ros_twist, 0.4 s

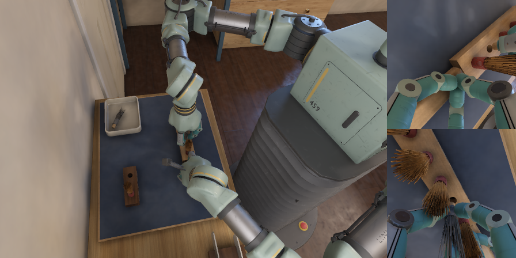R 426 -191 74, -3 2 -100, -28 96 2, 11, tips 0 -13 146, 11 6 146, -13 7 146. L 448 -104 39, -14 -57 -81, -23 -78 58, 3, tips 0 13 147, 7 3 141, -7 4 141. Base. Camera 627 188 756, -29 -48 -83, -89 45 5

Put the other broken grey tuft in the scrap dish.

right_twist: {linear: {x: 0.136, y: -0.042, z: 0.048}, angular: {x: -0.03, y: -0.05, z: -0.01}}
right_gripper: {position: 0.000}
right_thumb: {thumb_x: 0.000, thumb_y: 0.000, thumb_z: 0.000}
right_index: {index_x: 0.000, index_y: 0.000, index_z: 0.000}
right_middle: {middle_x: 0.000, middle_y: 0.000, middle_z: 0.000}
left_twist: {linear: {x: 0.000, y: 0.000, z: 0.000}, angular: {x: 0.00, y: 0.00, z: 0.00}}
left_gripper: {position: 0.001}
left_thumb: {thumb_x: 0.000, thumb_y: 0.000, thumb_z: 0.000}
left_index: {index_x: 0.000, index_y: 0.000, index_z: 0.000}
left_middle: {middle_x: 0.000, middle_y: 0.000, middle_z: 0.000}
cmd_vel: {linear: {x: 0.000, y: 0.000}, angular: {z: 0.000}}
